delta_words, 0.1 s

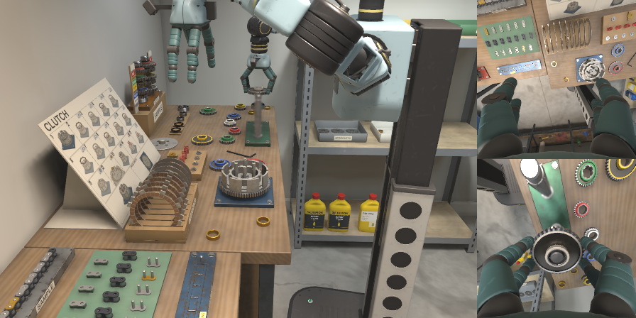R 72 398 1478, 0 100 0, -96 0 28, 65, tips 20 -39 130, 19 42 131, -19 43 131, -19 -42 131. L -90 174 806, 0 100 0, 22 0 98, 112, tips 19 66 131, 19 -66 131, -19 -66 131, -19 66 131. Base. Camera 561, 0 42 91, 100 0 0

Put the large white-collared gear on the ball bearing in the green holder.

R down 7 close 14t499534491i501447481m501446481r501552481 L right 0 B500500500
